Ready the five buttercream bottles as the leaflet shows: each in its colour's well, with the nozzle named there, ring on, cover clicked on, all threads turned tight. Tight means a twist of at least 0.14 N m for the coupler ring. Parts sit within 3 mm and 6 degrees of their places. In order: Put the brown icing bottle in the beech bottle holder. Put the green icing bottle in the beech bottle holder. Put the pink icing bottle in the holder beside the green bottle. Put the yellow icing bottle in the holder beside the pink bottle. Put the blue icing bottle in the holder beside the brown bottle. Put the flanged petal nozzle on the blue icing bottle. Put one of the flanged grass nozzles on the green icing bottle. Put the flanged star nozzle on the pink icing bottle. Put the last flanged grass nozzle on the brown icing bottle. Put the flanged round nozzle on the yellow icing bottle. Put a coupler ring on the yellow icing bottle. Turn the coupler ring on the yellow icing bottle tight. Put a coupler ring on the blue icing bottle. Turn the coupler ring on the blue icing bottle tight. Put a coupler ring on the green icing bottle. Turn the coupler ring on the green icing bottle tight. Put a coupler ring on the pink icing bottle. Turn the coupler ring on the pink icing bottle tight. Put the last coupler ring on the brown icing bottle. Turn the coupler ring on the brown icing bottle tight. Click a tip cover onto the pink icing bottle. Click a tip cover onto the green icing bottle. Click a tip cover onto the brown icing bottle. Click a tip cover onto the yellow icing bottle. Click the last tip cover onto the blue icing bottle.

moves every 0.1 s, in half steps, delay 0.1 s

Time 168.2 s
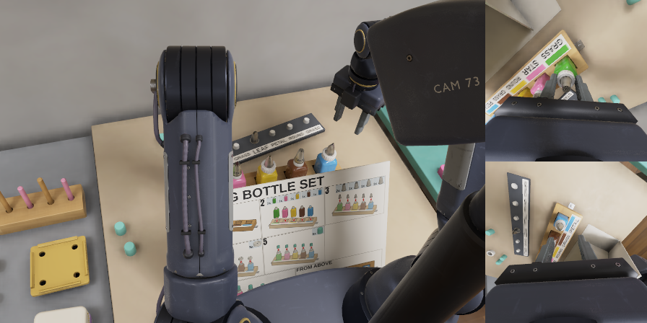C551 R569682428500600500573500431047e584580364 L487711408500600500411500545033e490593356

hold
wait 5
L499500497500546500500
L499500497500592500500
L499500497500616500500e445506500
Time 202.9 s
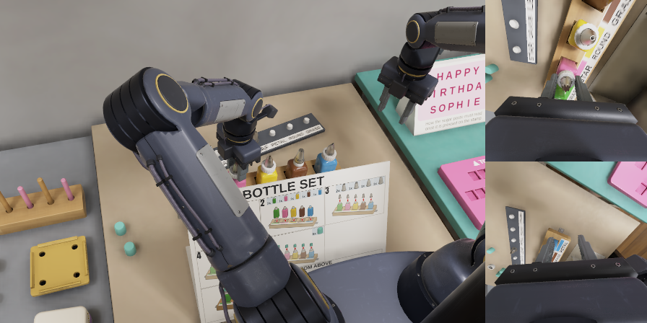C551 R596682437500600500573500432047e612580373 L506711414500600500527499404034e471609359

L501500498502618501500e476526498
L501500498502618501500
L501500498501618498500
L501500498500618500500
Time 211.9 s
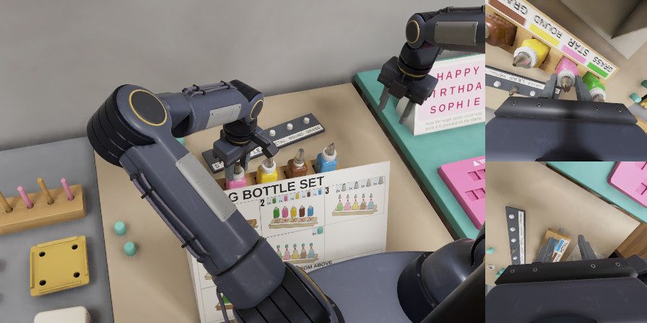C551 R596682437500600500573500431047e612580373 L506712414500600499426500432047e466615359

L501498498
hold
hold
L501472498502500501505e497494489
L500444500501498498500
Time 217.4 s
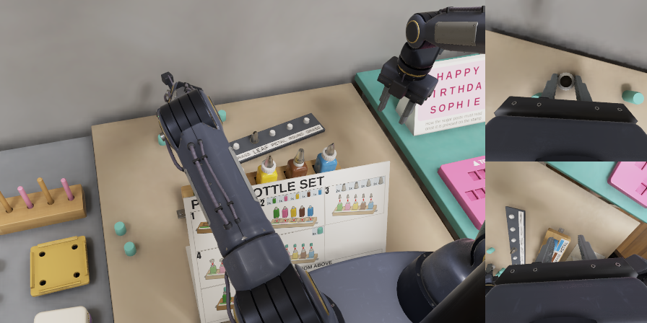C551 R596682437500600500573500431047e612580373 L463735474478587545590500544033e484638384

L517448489500506500500
L539432478500512500500
L559440466500520500500
L575444459500528500500
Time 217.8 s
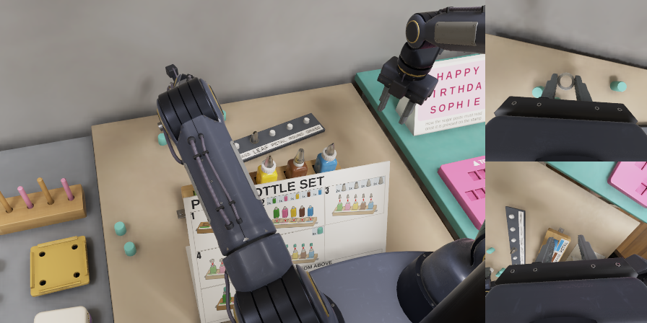C551 R596682437500600500573500431047e612580373 L470724470482586547593500536033e485625380

L581452451500530500500
L589458448498532499500
L592462448498532499500
L592464448500534500500
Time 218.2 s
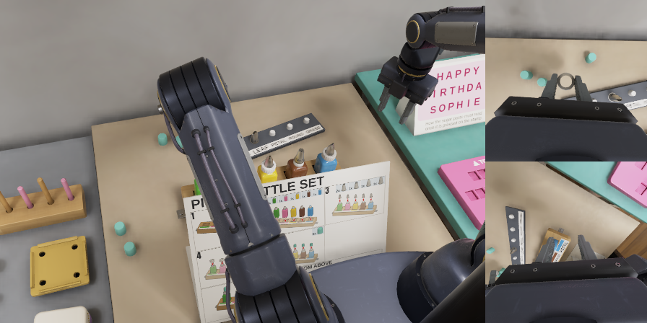C551 R596682437500600500573500431047e612580373 L490714459494587550599500512033e487611373

L594462444500534500500
L594462444500534500500
L594462444500534500500
L595462442500534500500
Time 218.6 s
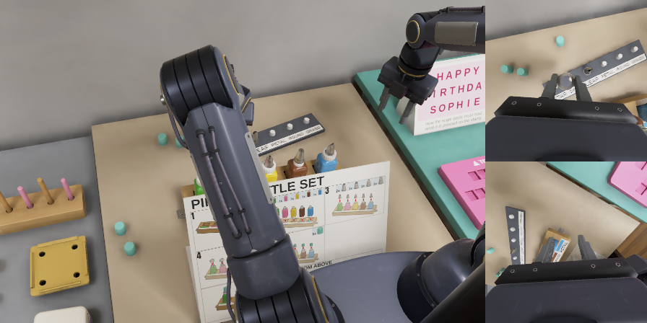C551 R596682437500600500573500431047e612580373 L509706448506586550599500488033e490601366

L591464445498534499500
L594464444498534499500
L591464445500534500500
L589466446500532500500e495484479
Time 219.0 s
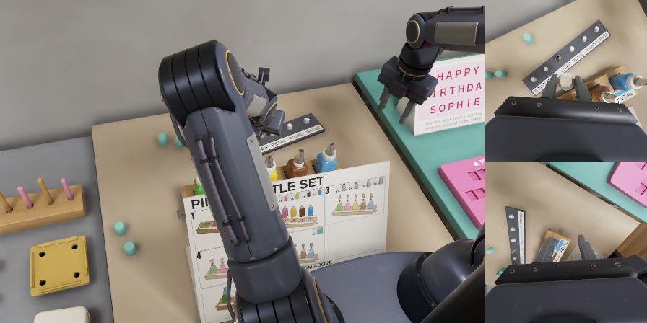C551 R596682437500600500573500431047e612580373 L526700438516586548594500467033e491594359

L582470449500530500500
L576476452498528499500
L568484459498524499500
L548500469500518500500
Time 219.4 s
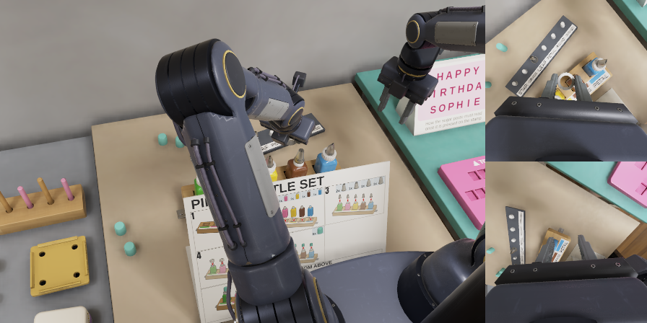C551 R596682437500600500573500432047e612580373 L542695429525587543586500449033e491592356

L531512480500512500500
L515514490
hold
L499500497
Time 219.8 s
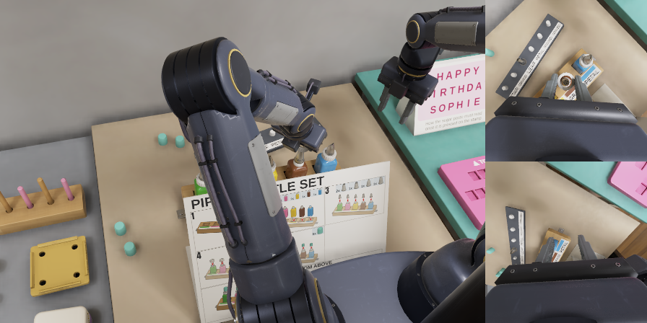C551 R596682437500600500573500431047e612580373 L546697426528587541583500445033e493592358

hold
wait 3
L500512496501500498500
L499526493
L500538496
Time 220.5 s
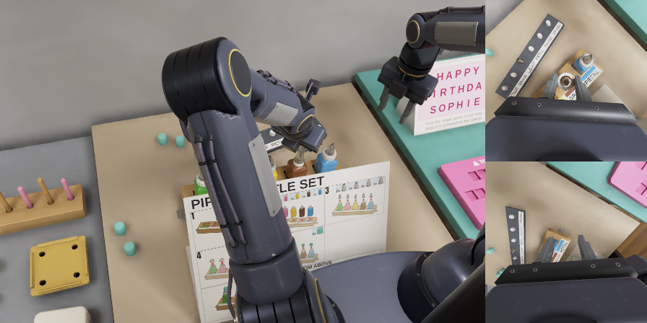C551 R596682437500600500573500431047e612580373 L545700426528586542583499445033e494593359

L501542498
L501540498502500501500
L499532497
L500518496
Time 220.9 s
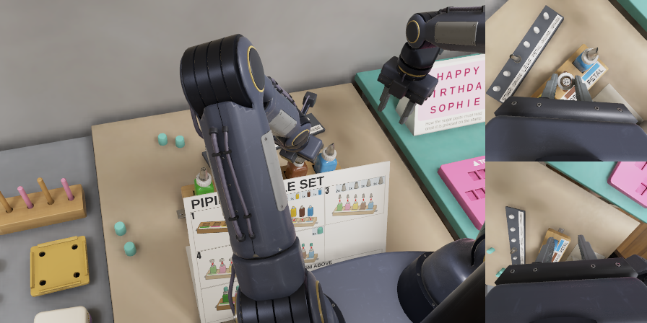C551 R596682437500600500573500431047e612580373 L546707426528586542583500445033e501594364

hold
L499500497
hold
L499500497500500500517
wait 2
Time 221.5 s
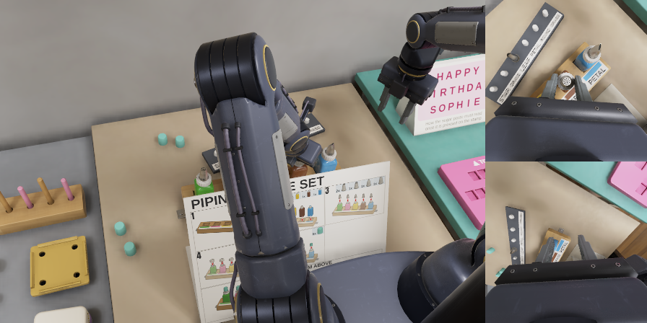C551 R596682437500600500573500431047e612580373 L546709426528586542583500444033e501594364

hold
hold
hold
L501498498497496501500
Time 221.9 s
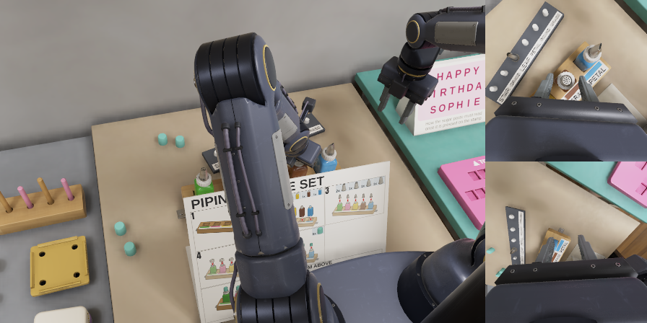C551 R596682437500600500573500431047e612580373 L545709425528586542583500445050e502594364

L500500500487480507500
L500502500477460513500
L500502500470438513500
L498502499467422510500e559506516
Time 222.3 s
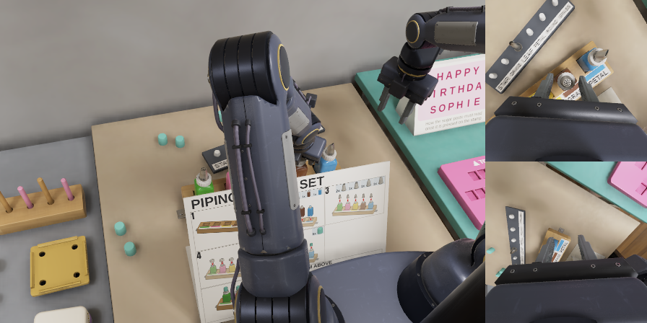C551 R596682437500600500573500431047e612580373 L545709426512593534595499468050e510594365

L496500498468414505500
L497502494468408501500
L498500492472410496500
L499500493475408491500
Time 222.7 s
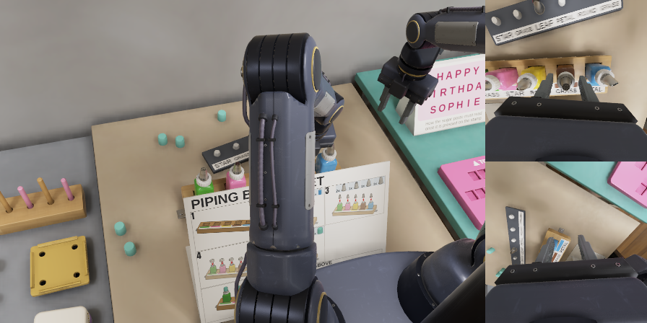C551 R596682437500600500573500431047e612580373 L545710425495599512592500539050e519596369

L500500496479408489500
L500502496484408487500
L500500496491408491500
L500500496496406495500
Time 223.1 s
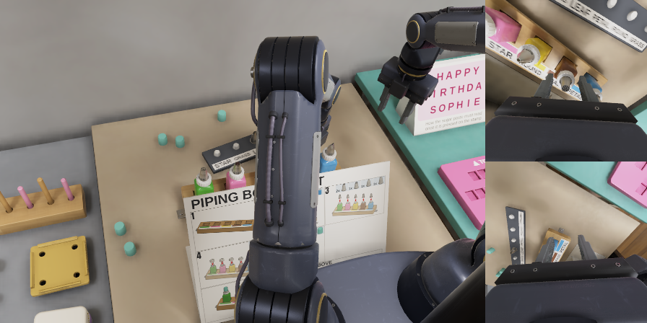C551 R596682437500600500573500431047e612580373 L545710425499600500556500583050e522598371

L501500498501406498500e524498497
L500498500503406499500
L498498499500406500500
L499498497500404500500
